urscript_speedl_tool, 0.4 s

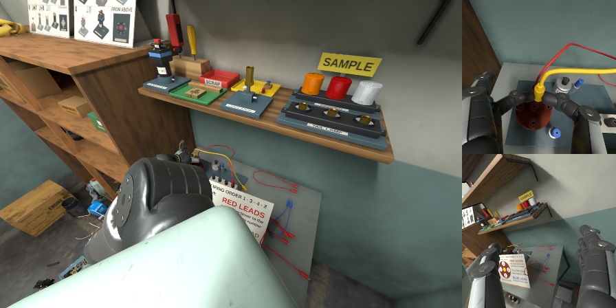R 419 234 -105, 3 7 100, 94 34 -5, 126, tips 0 -75 145, 23 74 147, 0 74 147, -23 74 147. L -201 643 670, 41 54 74, 88 -1 -48, 8, tips 0 13 130, 23 -78 145, 0 -13 132, -23 -86 142. Base. Head 61 43. Camera 810, 0 68 73, 100 0 0

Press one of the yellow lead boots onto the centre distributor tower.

speedl(in_tool([0.000, 0.000, -0.001, 0.00, 0.00, 0.00]), a=5) # right
rq_move(0) # right
set_thumb([0.000, 0.000, 0.000]) # right
set_index([0.000, 0.000, 0.000]) # right
set_middle([0.000, 0.000, 0.000]) # right
set_ring([0.000, 0.000, 0.000]) # right
speedl(in_tool([-0.063, -0.013, 0.040, 0.02, 0.17, 0.00]), a=5) # left
rq_move(255) # left
set_thumb([0.000, 0.000, 0.000]) # left
set_index([0.000, 0.000, 0.000]) # left
set_middle([0.000, -0.002, 0.002]) # left
set_ring([0.000, 0.000, 0.000]) # left
set_base([0.000, 0.000, 0.000])
set_head([0.00, 0.00])
